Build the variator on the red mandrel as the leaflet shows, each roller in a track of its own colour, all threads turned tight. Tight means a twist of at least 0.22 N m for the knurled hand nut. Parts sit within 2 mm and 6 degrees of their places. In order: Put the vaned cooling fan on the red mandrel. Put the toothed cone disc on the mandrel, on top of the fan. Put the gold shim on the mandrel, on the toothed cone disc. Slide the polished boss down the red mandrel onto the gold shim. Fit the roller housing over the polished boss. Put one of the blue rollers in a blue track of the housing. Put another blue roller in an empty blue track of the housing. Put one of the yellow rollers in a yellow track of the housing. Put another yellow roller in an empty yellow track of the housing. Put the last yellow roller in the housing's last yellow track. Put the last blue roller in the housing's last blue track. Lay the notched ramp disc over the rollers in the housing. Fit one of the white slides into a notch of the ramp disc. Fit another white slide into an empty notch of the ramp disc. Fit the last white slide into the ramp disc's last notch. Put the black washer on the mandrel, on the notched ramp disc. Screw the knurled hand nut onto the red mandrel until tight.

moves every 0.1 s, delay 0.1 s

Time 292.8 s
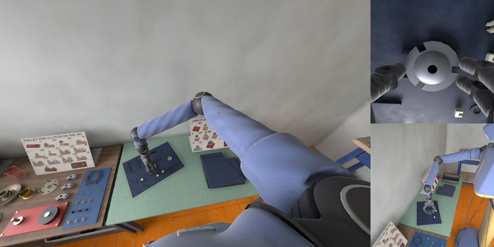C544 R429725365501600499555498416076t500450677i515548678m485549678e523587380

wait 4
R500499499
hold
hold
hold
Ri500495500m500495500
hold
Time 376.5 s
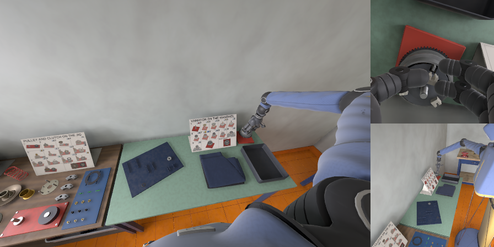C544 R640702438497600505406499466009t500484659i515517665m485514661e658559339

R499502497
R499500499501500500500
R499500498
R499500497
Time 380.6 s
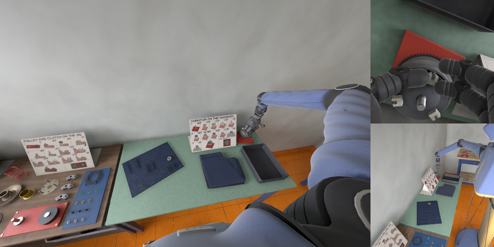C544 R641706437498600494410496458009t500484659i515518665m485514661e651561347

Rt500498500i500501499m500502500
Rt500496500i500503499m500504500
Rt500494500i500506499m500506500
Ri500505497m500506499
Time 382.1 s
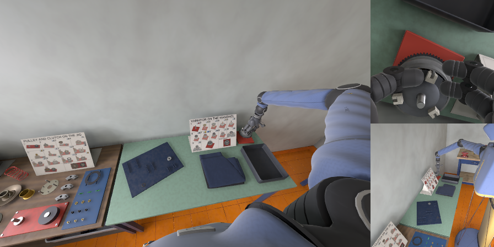C544 R641704437498600494410496458022t500478659i515522661m485521660e651561347

R499480499
R500486498
hold
hold
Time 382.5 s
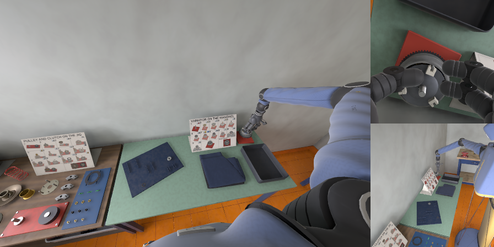C544 R641698437498600494409496458022t500478659i515522661m485521660e653558345

hold
hold
R495492492501499500500t500496500i500503500m500504500
R491487483t500494500i500505500m500505500
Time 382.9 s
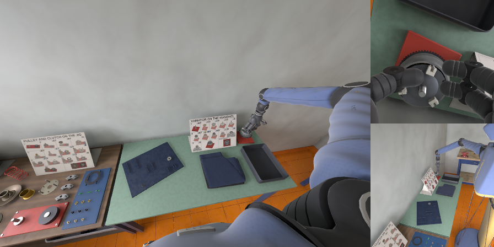C544 R641698436498600494410496458022t500478659i515522661m485521660e653558345

R486487470
R480490458
R477493450
R474493448500499500500
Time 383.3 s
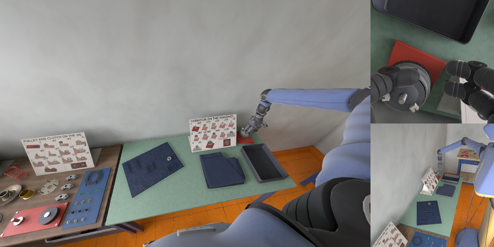C544 R635694423498600496410497457032t500472659i515526661m485526660e661555336

R469494452e516497478
R463495456e510498486
R457496462499499501500e505500492
R453497466e500501500
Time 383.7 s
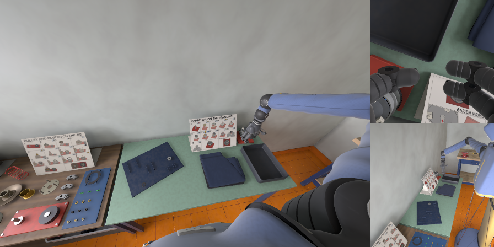C544 R621692404499600496410498456032t500472659i515527661m485526660e669554325

R450497472499499501500e495500508
R447498476500499500500
R445499480
R443499483500499501500
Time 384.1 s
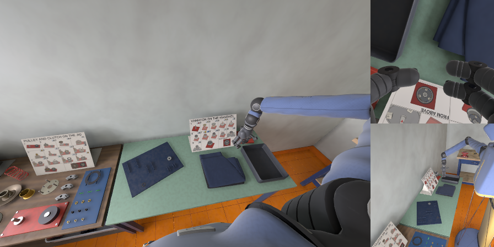C544 R601691393499600497411498455032t500472659i515527661m485526660e668554327

R444500485
R445500486500499501500e478502528
R443500486e474502531
R443499486500499500500e472503532
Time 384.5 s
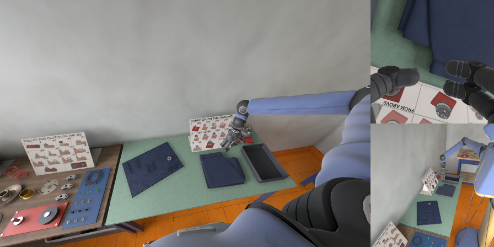C544 R578692387499600497412498453032t500472659i515527661m485526660e661555337

R444500486500499500500e471505531
R444500486e470507530
R443500486500499501500e466506531
R444500486e464508530
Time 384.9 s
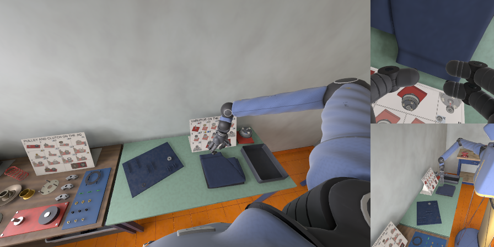C544 R555693381499600497412498453032t500472659i515527661m485526660e648557351

R444500486501499500500e462508530
R444502484e458510530
R444503484500499500500e456509529
R444504484e454511527
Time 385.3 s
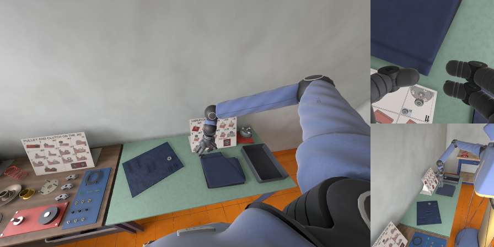C544 R532694375500600498413499452032t500472659i515527661m485526660e631560365

R445506483e455513524
R445507482501499501500e452513522
R447509481e451513520
R447511480
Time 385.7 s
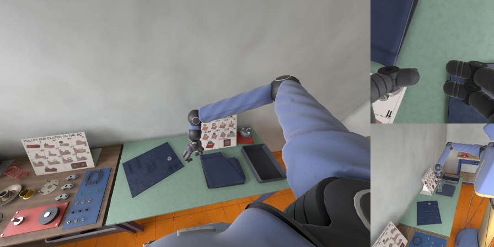C544 R510697369500600498413499450032t500472659i515527661m485526660e610565376

R447513479500499500500
R448514479
R449514479501499500500e448519510
R449515478e447518508
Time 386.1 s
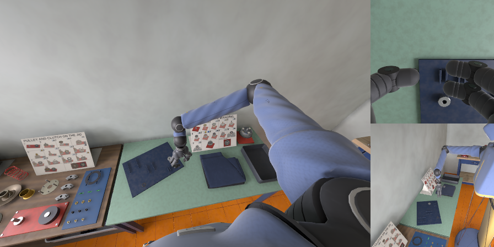C544 R488703360500600498414499450032t500472659i515527661m485526660e587572383

R449516478501499501500e447518505
R449516477
R449516477501499500500
R449516478501499500500
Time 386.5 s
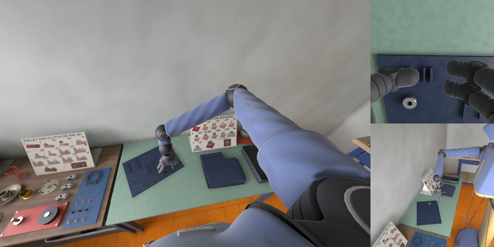C544 R468710351500600498414499449032t500472659i515527661m485526660e564580385

R448516478e446520494
R450516478501499501500e448517492
R449516478e448517490
R450516478501499500500
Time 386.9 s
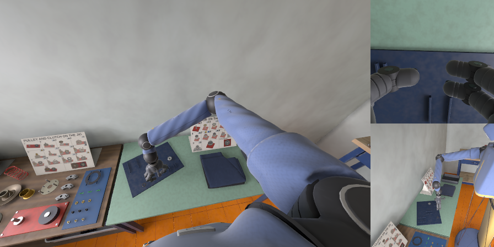C544 R447718343500600499415500447032t500472659i515527661m485526660e540588383

R452515479
R457512481
R466510485500499501500
R476507489
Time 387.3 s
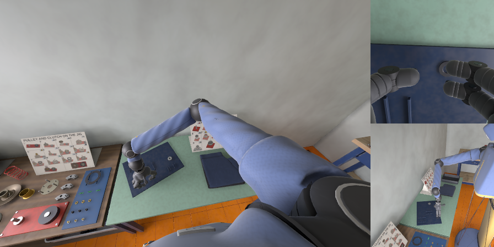C544 R428724335501600499415500447032t500472659i515527661m485526660e520595377

R489503494
R496500497
hold
hold
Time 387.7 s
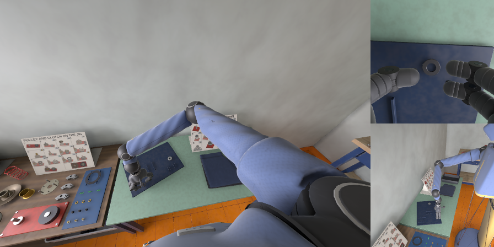C544 R424725333500600499416500446032t500472659i515527661m485526660e514597375

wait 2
R500500499
Re498498500
R500500499
hold
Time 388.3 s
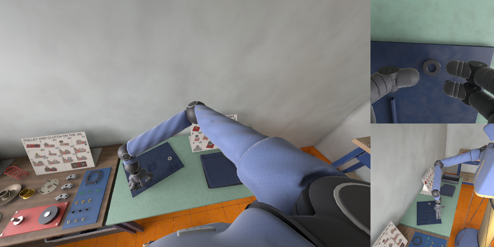C544 R424725333500600499416500446032t500472659i515527661m485526660e514597375

hold
R499508499
R500516499
R500518499
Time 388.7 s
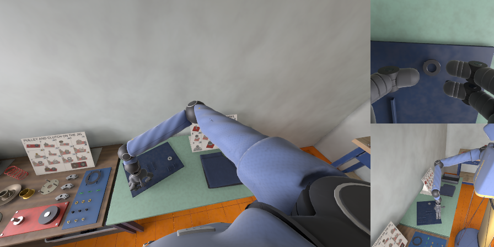C544 R424727333500600499416500446032t500472659i515527661m485526660e514597375

R500513500501500500500
R500507499
hold
Rt500501500
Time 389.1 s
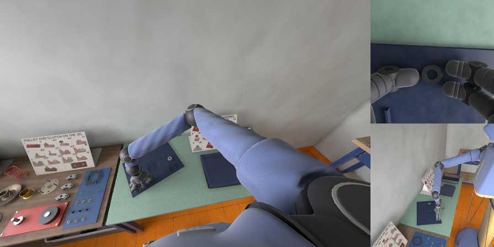C544 R424732333500600500416500446032t500471659i515526660m485526660e513601373

Rm500501501
Rt500506500i500496500m500496500
hold
hold
Ri500496501m500496501
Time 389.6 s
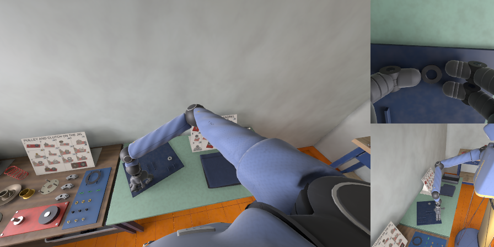C544 R424732334500600500416500446027t500475658i515525659m485524659e513601373

R500503498i500496501m500496501
Rt500503501i500496501m500496501
Rt500503500i500495500m500495500
Rt500504500m500495500
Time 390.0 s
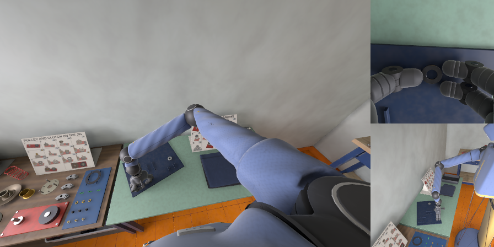C544 R423732333500600500416500446023t500476658i515522660m485521660e513601373

Rt500504500i500495500m500495500
Ri500496500m500496500
Rt500499500i500499500m500499500
R501504499t500501499i500499499m500498499
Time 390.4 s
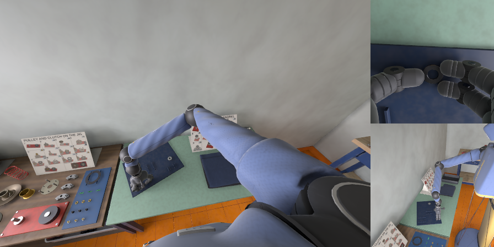C544 R423732333500600500416500446018t500478659i515519660m485518660e513601373

R501503499t500503498i500498499
R501499499
R501494499i500497500m500497500
R500489499m500497499
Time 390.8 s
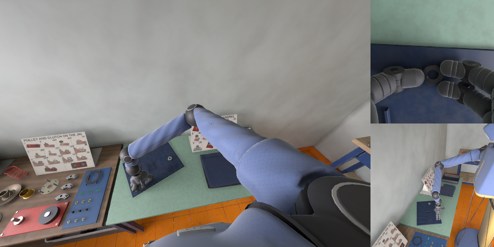C544 R424732333500600500416500446018t500478658i515519660m485518660e514601373

R500487499
R500491499
hold
hold
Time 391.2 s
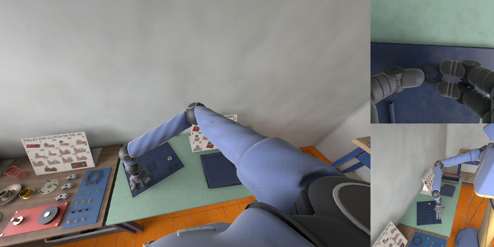C544 R424728333500600500416500446018t500478658i515519660m485518660e514599374

R499499499
R500497499
R504490501500501500500
R510483504e511487508
R525481509500503500500e525485512
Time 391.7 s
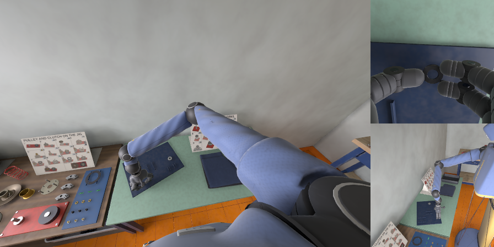C544 R425726333500600500415500447018t500478658i515519660m485518660e515598375

R539484515500505500500e540487514
R548485519500506500500e550489514
R550484520500506499500e553487513
R550484519499506499500e554486511
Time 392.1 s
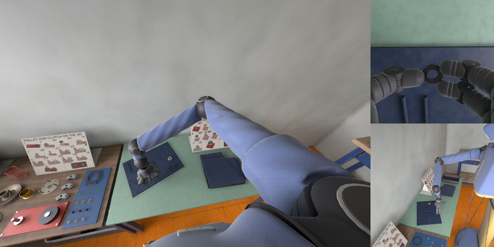C544 R439720340499600500412500452018t500478658i515519660m485518660e530592380

R550484520499506499500e555484509
R550484520500506499500e556484507
R550484520500506499500t500503499i500496498m500496499e557485504
R551484520500506499500e557485501
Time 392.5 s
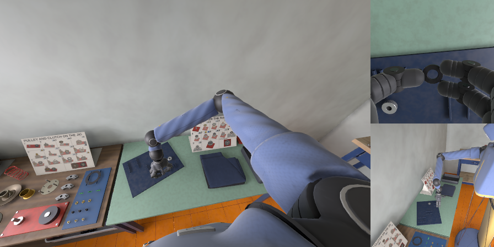C544 R460713348500600500409500460018t500478658i515519660m485518660e552586384

R551483521500506499500e558482499
R550484520500506500500e558482496
R551484519500506500500e558482493
R551484520500507499500e558484490
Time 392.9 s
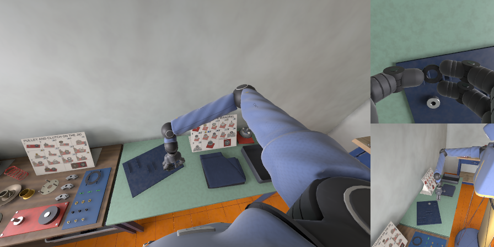C544 R481707357500600500405500468018t500478659i515518660m485517660e576578384

R551484520500507499500e557484487
R552486519500506499500e557483485
R552487519500506499500e557485482
R552489518500506499500e555488479
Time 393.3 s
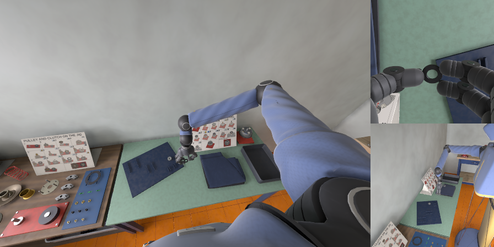C544 R502701366500600500403500477018t500478659i515518660m485517660e600571379

R553490517500506500500e553487476
R553492516500506500500e551488474
R553492516500506499500e549489473
R554494516500506499500e548490471
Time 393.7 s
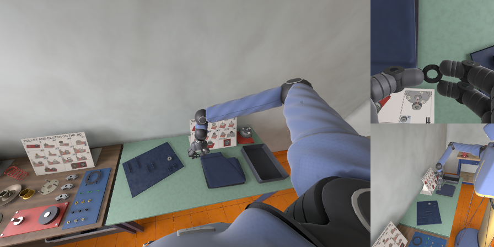C544 R524697374500600500401500485018t500478659i515518660m485517660e622566370

R553496515500506499500
R554496516500507499500
R554496516500507500500
R555497515500506500500e538494467
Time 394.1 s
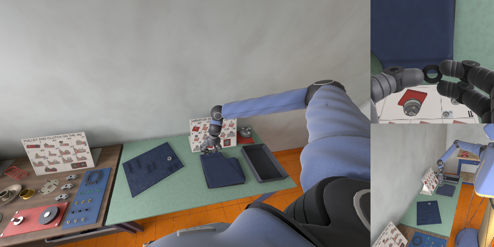C544 R547696381500600500400500494018t500478659i515518660m485517660e640562357

R555497514500506499500e534493469
R554497514501506499500e530494470
R554498514501506499500e528496470
R555497514500506499500e526495471
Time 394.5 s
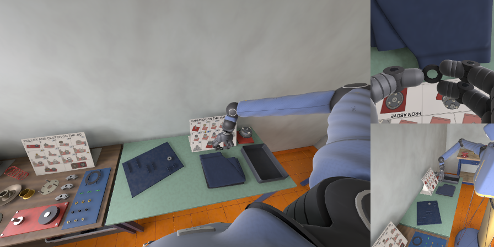C544 R569695388500600500400500503018t500478659i515518660m485517660e654559344

R555497515500506500500e523496472
R554497515500507500500e520495475
R555497515501507499500
R554497515501506499500
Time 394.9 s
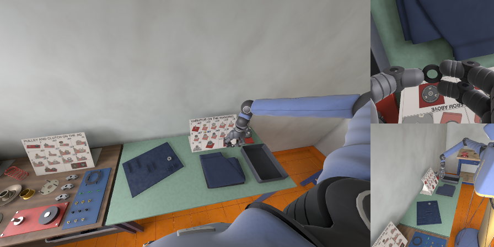C544 R592695395500600499401500512018t500478659i515518660m485517660e664557333

R554497516500506499500
R551498520500506499500
R549498526501507499500
R544498532501507500500e496498507
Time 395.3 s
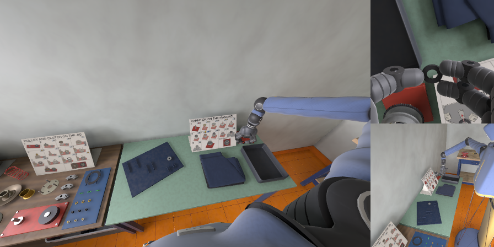C544 R615694403500600499402500521018t500478659i515518660m485517660e669557325

R539499537501507499500
R533499544501507499500
R527501546500507499500
R521502551501507499500
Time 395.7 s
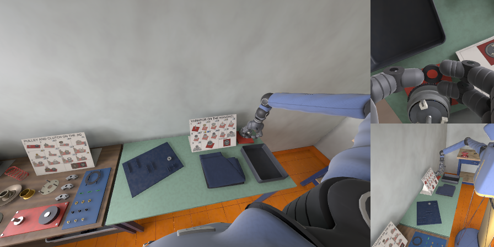C544 R632695419500600500405500531018t500478659i515518660m485517660e666556329

R515502553501507499500
R510501550501506499500
R507501547501505499500e459510543
R505501536501504498500e464510534
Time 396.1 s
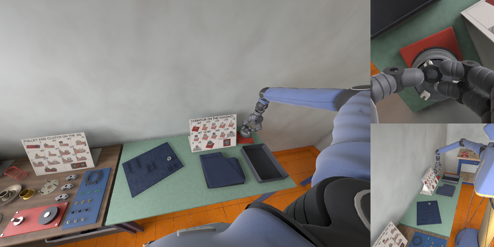C544 R639696441499600499408499540018t500478659i515518660m485517660e654560344

R502499526501503498500e470510527
R501499511
hold
R499498498
